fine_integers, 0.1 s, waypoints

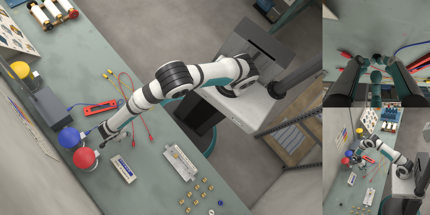R 468 -265 50, -32 1 -95, -79 -56 26, 30, tips 0 -16 147, 15 -5 146, 19 26 146, 12 -17 93, -31 -10 146. Base. Camera 712 -63 1323, -35 -9 -93, -62 77 16
46782,-26522,5007,26189,-13993,-4381,3047,0,-1643,14694,1527,-521,14648,1899,2610,14635,1224,-1707,9311,-3093,-1013,14639,0,0,0

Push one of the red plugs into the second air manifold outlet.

47022,-26660,2491,26243,-14031,-4268,3054,0,-1580,14605,1581,-455,14636,1845,2560,14632,1192,-1673,9334,-3102,-1025,14634,42,-11,12
